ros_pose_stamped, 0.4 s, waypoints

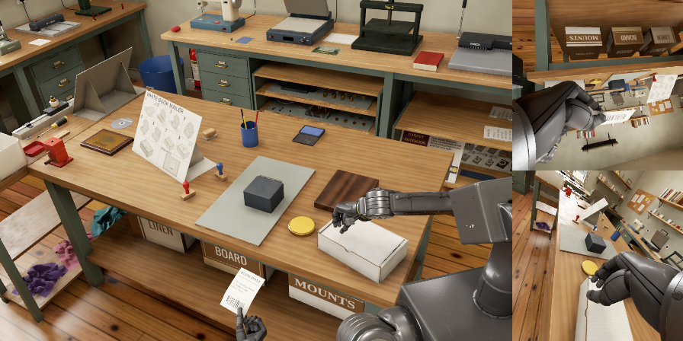R 588 69 212, 9 18 -98, 97 22 13, 13, tips 13 26 105, 18 52 106, 4 51 106, -10 51 102, -23 54 92. L 394 406 177, 88 7 46, -42 56 72, 0, tips 13 -36 103, 15 -43 104, 5 -38 52, -9 -36 47, -19 -35 43. Base. Camera -356 447 1155, 80 -12 -58, -20 -98 -7
right_pose: {position: {x: 0.5883, y: 0.0688, z: 0.2116}, orientation: {x: -0.616, y: -0.781, z: -0.101, w: 0.022}}
right_gripper: {position: 0.0129}
right_thumb: {thumb_x: 0.0126, thumb_y: 0.0262, thumb_z: 0.1048}
right_index: {index_x: 0.0175, index_y: 0.0524, index_z: 0.1058}
right_middle: {middle_x: 0.0035, middle_y: 0.0509, middle_z: 0.1057}
right_ring: {ring_x: -0.0103, ring_y: 0.0512, ring_z: 0.1019}
right_little: {little_x: -0.0231, little_y: 0.0536, little_z: 0.0921}
left_pose: {position: {x: 0.3945, y: 0.4060, z: 0.1770}, orientation: {x: 0.216, y: 0.471, z: 0.418, w: 0.747}}
left_gripper: {position: 0.0000}
left_thumb: {thumb_x: 0.0134, thumb_y: -0.0357, thumb_z: 0.1033}
left_index: {index_x: 0.0152, index_y: -0.0426, index_z: 0.1043}
left_middle: {middle_x: 0.0050, middle_y: -0.0378, middle_z: 0.0524}
left_ring: {ring_x: -0.0089, ring_y: -0.0358, ring_z: 0.0469}
left_little: {little_x: -0.0185, little_y: -0.0354, little_z: 0.0428}
base: {forward: 0.0000, left: 0.0000, turn_left: 0.000}

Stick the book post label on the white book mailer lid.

right_pose: {position: {x: 0.6272, y: 0.0679, z: 0.2634}, orientation: {x: -0.554, y: -0.829, z: -0.060, w: 0.039}}
right_gripper: {position: 0.0046}
right_thumb: {thumb_x: 0.0128, thumb_y: 0.0328, thumb_z: 0.1029}
right_index: {index_x: 0.0175, index_y: 0.0473, index_z: 0.1041}
right_middle: {middle_x: 0.0036, middle_y: 0.0478, middle_z: 0.1049}
right_ring: {ring_x: -0.0104, ring_y: 0.0515, ring_z: 0.1017}
right_little: {little_x: -0.0231, little_y: 0.0519, little_z: 0.0920}
left_pose: {position: {x: 0.4504, y: 0.3007, z: 0.1587}, orientation: {x: 0.112, y: 0.570, z: 0.317, w: 0.750}}
left_thumb: {thumb_x: 0.0195, thumb_y: -0.0548, thumb_z: 0.0935}
left_index: {index_x: 0.0172, index_y: -0.0256, index_z: 0.0953}
left_middle: {middle_x: 0.0050, middle_y: -0.0377, middle_z: 0.0523}
left_ring: {ring_x: -0.0091, ring_y: -0.0359, ring_z: 0.0466}
left_little: {little_x: -0.0182, little_y: -0.0355, little_z: 0.0429}
base: {forward: 0.0000, left: -0.0001, turn_left: 0.000}
